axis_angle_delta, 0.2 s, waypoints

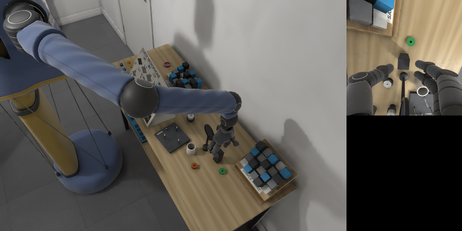R 739 -730 127, 0 1 -100, -98 -21 0, 52, tips 0 -38 177, 15 37 178, -15 37 178. Base. Camera 246 -1257 1296, 24 56 -79, 92 -40 0

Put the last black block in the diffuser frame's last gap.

position: 0.3 0.1 -1.3; rotation: -0.09 -0.23 -0.97 0.7; gripper: 4.9; thumb: 0.0 0.3 0.0; index: 0.0 -0.3 0.0; middle: 0.0 -0.3 0.0
base: 0.0 0.0 0.0
